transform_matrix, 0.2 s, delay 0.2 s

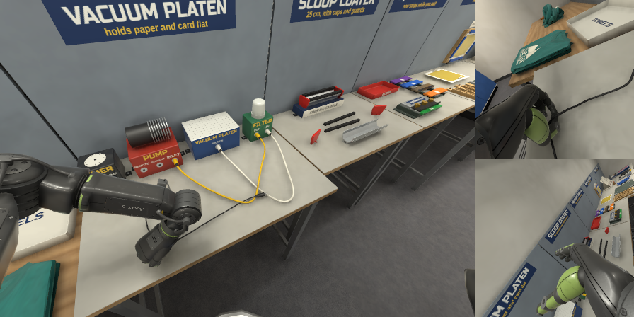R 498 -210 1430, 80 56 -19, 57 -82 -3, 96, tips 15 -12 123, 21 106 124, 4 106 125, -13 107 122, -28 104 102. L 350 192 831, 18 11 -98, 52 -86 0, 0, tips 17 -42 107, 19 -51 108, 7 -44 65, -9 -40 58, -21 -41 53. Base. Camera 105 -12 1403, 71 -9 -69, -13 -99 0
right matrix: 0.173 0.568 0.804 0.498 0.088 -0.822 0.562 -0.210 0.981 -0.027 -0.192 1.430; gripper: 0.096; thumb: 0.015 -0.012 0.123; index: 0.021 0.106 0.124; middle: 0.004 0.106 0.125; ring: -0.013 0.107 0.122; little: -0.028 0.104 0.102
left matrix: 0.836 0.517 0.184 0.350 0.506 -0.856 0.106 0.192 0.212 0.005 -0.977 0.831; gripper: 0.000; thumb: 0.017 -0.042 0.107; index: 0.019 -0.051 0.108; middle: 0.007 -0.044 0.065; ring: -0.009 -0.040 0.058; little: -0.021 -0.041 0.053
base: 0.000 0.000 0.000

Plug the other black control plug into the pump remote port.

right matrix: 0.174 0.567 0.805 0.498 0.088 -0.823 0.561 -0.210 0.981 -0.027 -0.193 1.430
left matrix: 0.841 0.509 0.184 0.309 0.499 -0.861 0.105 0.253 0.212 0.004 -0.977 0.827; thumb: 0.020 -0.055 0.099; index: 0.022 -0.039 0.100; middle: 0.007 -0.045 0.062; ring: -0.010 -0.041 0.057; little: -0.021 -0.042 0.051
